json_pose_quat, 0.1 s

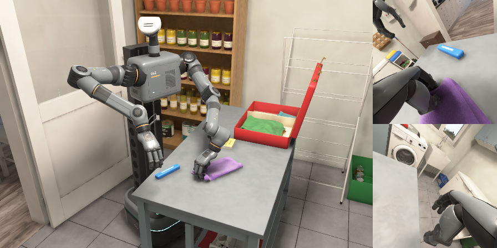R 562 -384 986, 0 0 -100, 98 -19 0, 57, tips 17 10 124, 27 83 125, 6 83 125, -16 83 121. L 591 -122 817, 0 1 -100, 12 99 1, 6, tips 18 -41 119, 25 -62 123, 6 -65 123, -14 -63 121. Base. Camera 1565 -1034 1748, -69 58 -44, 65 76 -2
{"right": {"position": [0.562, -0.384, 0.986], "rotation": [0.000, 0.771, 0.637, 0.000], "gripper": 0.057, "thumb": [0.017, 0.010, 0.124], "index": [0.027, 0.083, 0.125], "middle": [0.006, 0.083, 0.125], "ring": [-0.016, 0.083, 0.121]}, "left": {"position": [0.591, -0.122, 0.817], "rotation": [0.000, 0.059, 0.998, 0.004], "gripper": 0.006, "thumb": [0.018, -0.041, 0.119], "index": [0.025, -0.062, 0.123], "middle": [0.006, -0.065, 0.123], "ring": [-0.014, -0.063, 0.121]}, "base": [0.000, 0.000, 0.000]}

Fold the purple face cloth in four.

{"right": {"position": [0.563, -0.384, 0.986], "index": [0.027, 0.084, 0.125], "ring": [-0.016, 0.084, 0.121]}, "left": {"position": [0.592, -0.118, 0.813], "rotation": [-0.001, 0.059, 0.998, 0.006], "gripper": 0.000, "thumb": [0.018, -0.043, 0.119], "index": [0.024, -0.056, 0.122], "middle": [0.006, -0.062, 0.122], "ring": [-0.014, -0.060, 0.121]}}
